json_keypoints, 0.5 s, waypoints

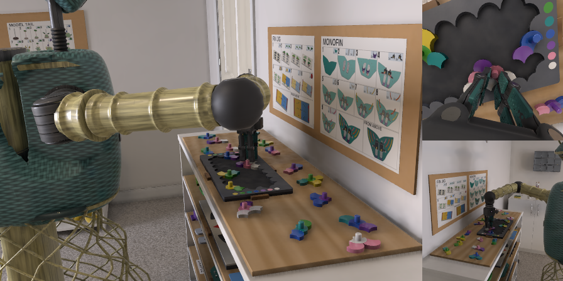R 620 -47 51, 0 0 -100, 52 85 0, 19. Base. Camera 329 -1420 479, 12 96 -26, 99 -13 -5
{"arm": {"points": [619.8, -47.2, 171.3, 609.6, -63.5, 51.3, 630.0, -30.4, 51.3]}, "base": [0.0, 0.0, 0.000]}

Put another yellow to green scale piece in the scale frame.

{"arm": {"points": [620.0, -46.8, 179.1, 610.2, -62.6, 59.1, 629.8, -30.7, 59.1]}}
